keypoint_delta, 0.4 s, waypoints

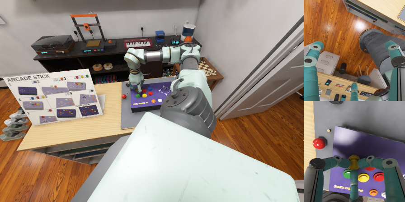R -96 514 505, 0 100 0, 99 0 -13, 18, tips 0 -18 132, 15 8 133, -15 8 132. L -431 131 -85, 0 100 0, 46 0 89, 142, tips 0 82 147, 71 -41 147, -71 -41 147. Base. Head -62 52. Camera 604, 0 79 62, 100 0 0

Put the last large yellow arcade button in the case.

R500518500515501498486500502t500505496i493497496m506496496 L500500500499500501499501501 B500500500 E501500
